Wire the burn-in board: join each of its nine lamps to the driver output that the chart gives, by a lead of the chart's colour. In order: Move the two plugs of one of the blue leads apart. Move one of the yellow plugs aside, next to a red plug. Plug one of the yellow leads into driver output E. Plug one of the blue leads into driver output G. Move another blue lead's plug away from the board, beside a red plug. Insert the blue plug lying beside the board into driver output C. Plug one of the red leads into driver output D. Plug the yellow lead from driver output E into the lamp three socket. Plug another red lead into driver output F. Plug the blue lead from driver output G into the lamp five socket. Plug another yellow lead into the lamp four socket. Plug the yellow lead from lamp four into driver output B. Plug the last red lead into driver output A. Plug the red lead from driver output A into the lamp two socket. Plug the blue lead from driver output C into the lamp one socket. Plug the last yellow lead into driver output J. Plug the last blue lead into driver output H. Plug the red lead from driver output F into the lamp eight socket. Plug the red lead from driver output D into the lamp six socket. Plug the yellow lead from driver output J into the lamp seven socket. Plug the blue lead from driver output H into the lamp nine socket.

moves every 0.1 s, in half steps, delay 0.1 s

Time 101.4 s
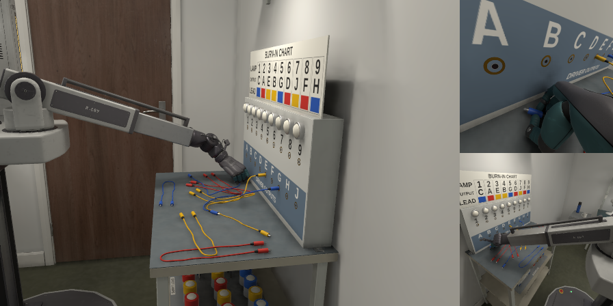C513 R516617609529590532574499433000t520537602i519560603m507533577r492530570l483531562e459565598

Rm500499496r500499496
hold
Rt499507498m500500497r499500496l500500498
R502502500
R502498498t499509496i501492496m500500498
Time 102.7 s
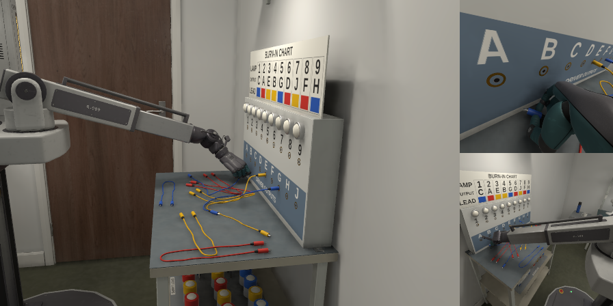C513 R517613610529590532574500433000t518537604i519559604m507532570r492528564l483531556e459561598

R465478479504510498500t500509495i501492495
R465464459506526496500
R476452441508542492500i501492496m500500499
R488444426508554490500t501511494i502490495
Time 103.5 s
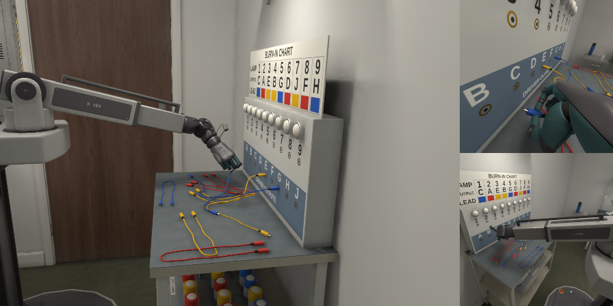C513 R510596590550584518534500406000t518537604i522557603m507532570r492529564l483531557e452549593

R546490491500514496500t503520486i503486490
R532496499t503518487i503487491l501500500
Rt502513491i502491495
Rt501509494i501495498r500500498
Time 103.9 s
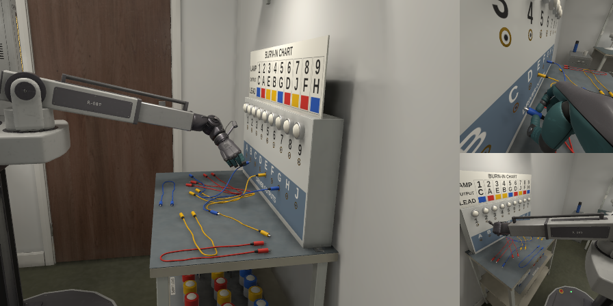C513 R518593586555582512521500402000t518538604i519557602m507532570r492529564l483531557e461548595

hold
Ri500494497r499500499
Ri501493496
hold
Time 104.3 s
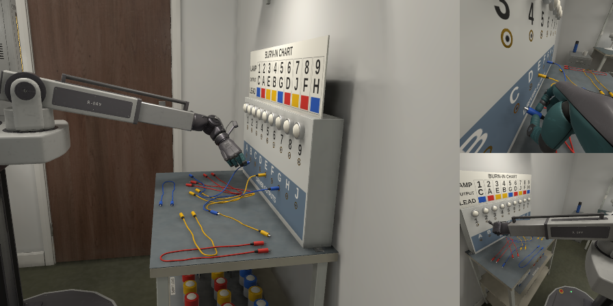C513 R518593586555582512521500402000t518538604i519558604m507532570r492529563l483531556e461548595

R502502500500500502500
R506504502498504508500
R512508502498508512500
R514510504498508514500
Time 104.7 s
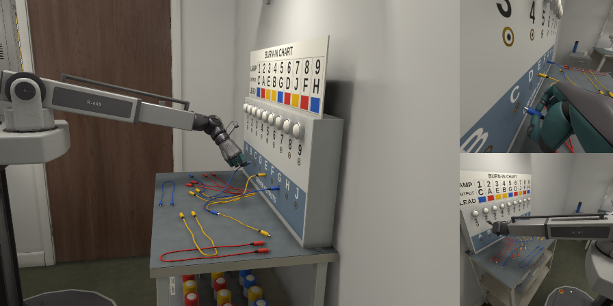C513 R519593586554584511520500402000t519538604i519558604m507532570r492529563l483531556e462547595

R512508504496508514500
R508504502498506510500
hold
hold
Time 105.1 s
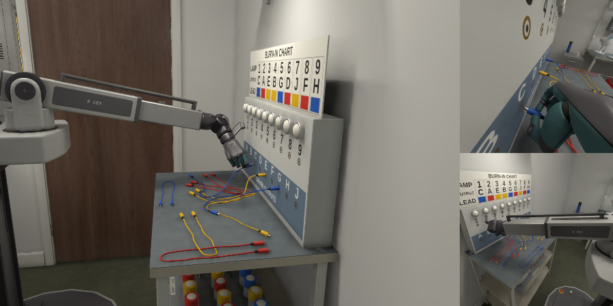C513 R521595587546588507514500401000t519538604i519558604m507532570r492529563l483531556e469547599

hold
R502498498
R504498500498500500500
R506498500
R506500500t501510494i501492495
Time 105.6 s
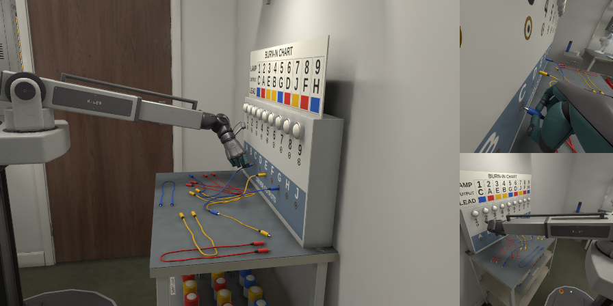C513 R521595587546589506514500401000t519538604i519558604m507532570r492529563l483531556e469547599

R506500498
R506500500
R508498500
hold
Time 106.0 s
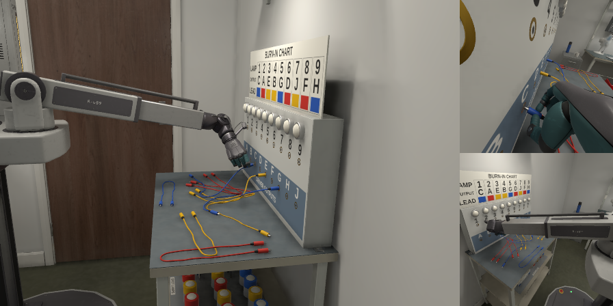C513 R522595587546589506514499401000t518538604i519558603m507532570r492529563l483531556e470547599

Rt502511494i502491495
R504500500t502513492i502489493
Rt503515490i503488492
Rt503517489i501486490
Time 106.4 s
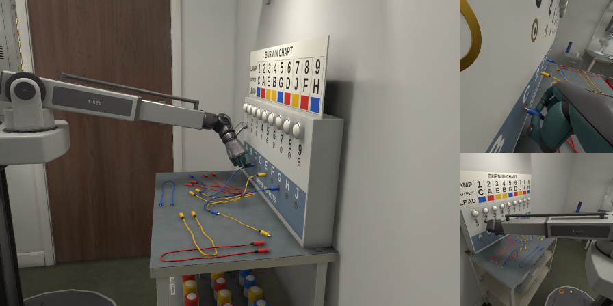C513 R522595587546589506514499401000t518538604i521558603m507532570r492529563l483531556e471547599

Rt503518487i500485489
Rt504520485i503484489
hold
hold
R502498498
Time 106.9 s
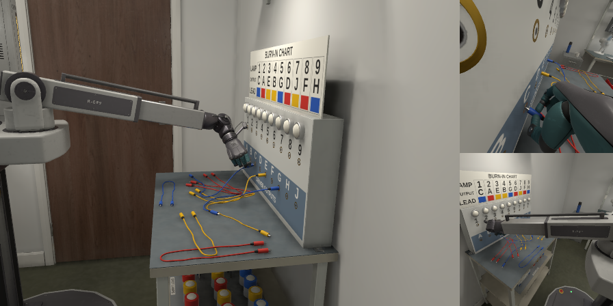C513 R522595587546589506514499401000t518538604i520557603m507532570r492529563l483531556e471547599

R502496498
R504496498
R504494496
R504494496
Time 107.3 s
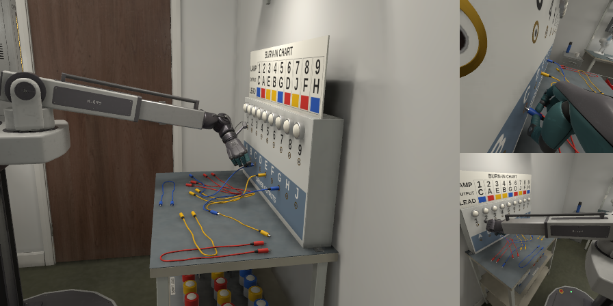C513 R522594587546589506514499401000t518538605i520557603m507532570r492529563l483531556e471546599

R504494498
Rt505521484
R504494498
hold
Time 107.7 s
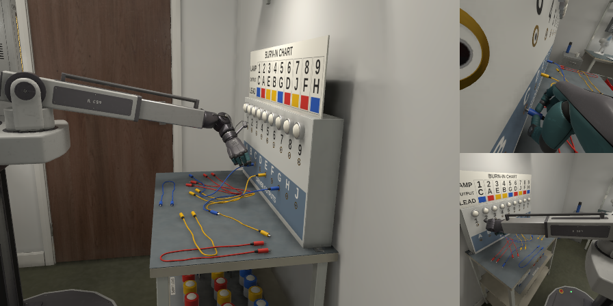C513 R523594587546589506514499401000t517538605i520557603m507532570r492529563l483531556e471546599

hold
hold
hold
hold
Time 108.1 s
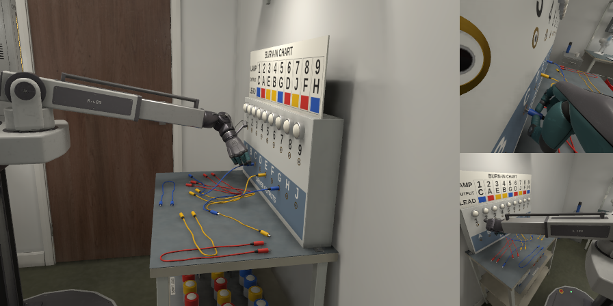C513 R523593587546589506514499401000t517538605i520557603m507532570r492529563l483531556e471545599

hold
hold
hold
hold
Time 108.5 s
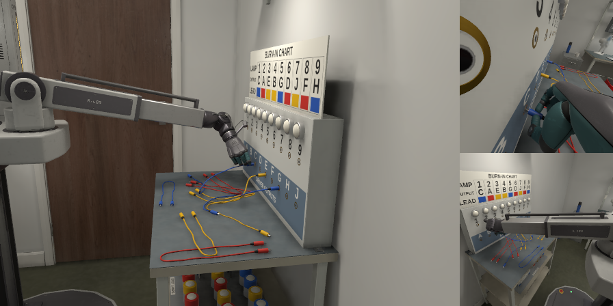C513 R523593587546589506514499401000t517538605i520557603m507532570r492529563l483531556e471545599

R506498498
R508498498t506522482
R510498498i504484488
R512498498
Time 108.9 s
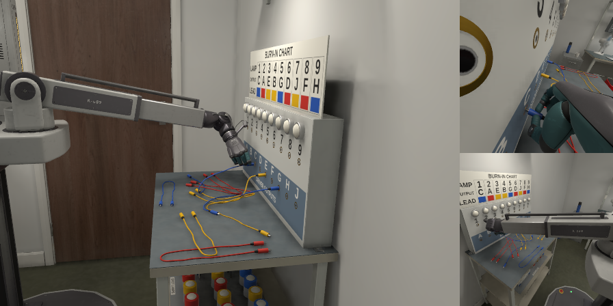C513 R523593588546589506514499401000t517538605i519557603m507532570r492529563l483531556e471545600

R514500498t506522481i504484488
R514500498
R516500497
R516502497
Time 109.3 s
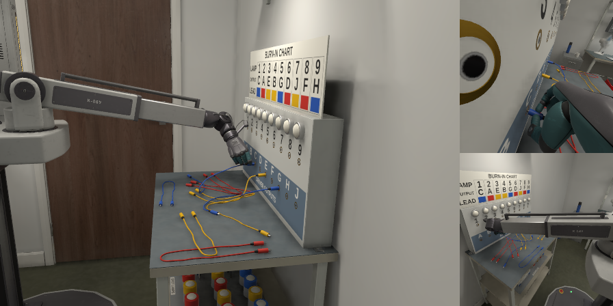C513 R524593588546589506514499401000t518538604i519557603m507532570r492529563l483531556e472545600

hold
R510502498
hold
hold
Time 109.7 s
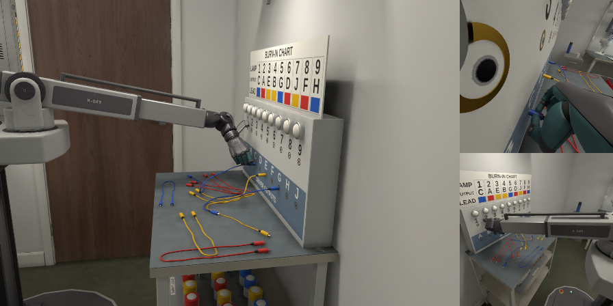C513 R525593588546588506514499401000t518538604i519557603m507532570r492529563l483531556e473545600

R504502496t504517488i503488492l500500501
R502502496t501505497i501496498l500500501
R502502496t500499500i500501500r501500500l501500500
Rr501500500l501500500
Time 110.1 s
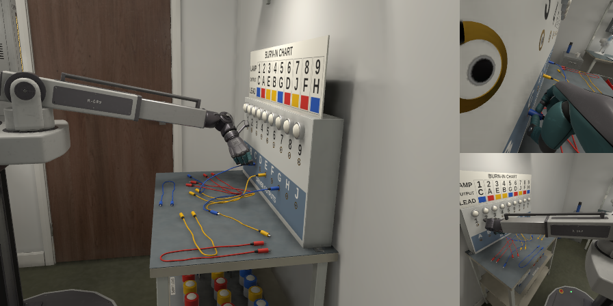C513 R525593588546588506514499401000t518537605i519557603m507532570r492529564l482531556e473545600

Rt500499500i500501500r500500499
Rt500499500i500501500r499500500
Rt500496500i499503501
Rt499492500i498508502m500500503r499500503l500501504
Rt499491501i498509502m500502510r500499506l500500505
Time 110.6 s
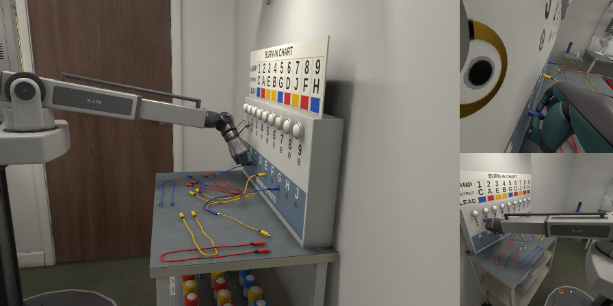C513 R525593587546589506514499401000t518534605i519560604m507532570r492529564l483531556e473545600

Rt500496500i499505501m500501508r499501509l500501510
R498498498m500503508r500501506l500500506
R488484498500496500500t500501499m499502507r500501504l500500506
R476468497500490500500m499502507r500501503l500500505
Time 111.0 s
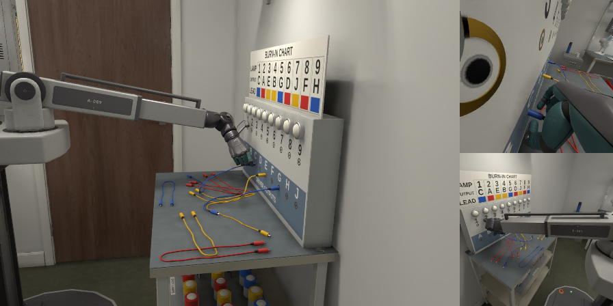C513 R524593587546589506514499401007t518528605i518567605m507534580r492529573l482531565e473545600

R458462495500472500500r500501503
R446468496500454502500m500501503
R440482496500440502500m500501502r500501502l500501502
R442496496500432502500
